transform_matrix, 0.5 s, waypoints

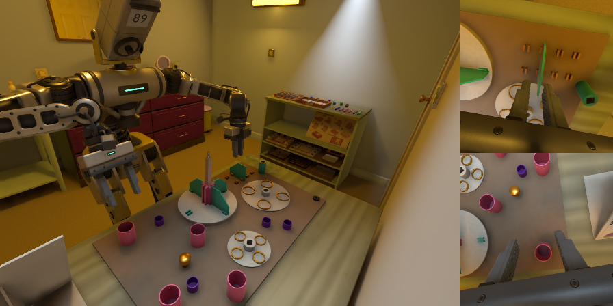R 427 -250 192, 42 1 -91, 2 -100 0, 53. L 435 226 129, 10 -2 -99, 15 99 0, 18. Base. Camera 883 -454 547, -52 72 -46, 79 61 6
right matrix: 0.906 0.020 0.423 0.427 0.018 -1.000 0.009 -0.250 0.423 0.000 -0.906 0.192; gripper: 0.053
left matrix: -0.984 0.147 0.103 0.435 0.146 0.989 -0.020 0.226 -0.104 -0.005 -0.995 0.129; gripper: 0.018
base: 0.000 0.000 0.000

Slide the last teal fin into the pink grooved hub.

left matrix: -0.993 0.065 0.102 0.433 0.065 0.998 -0.003 0.234 -0.102 0.004 -0.995 0.114
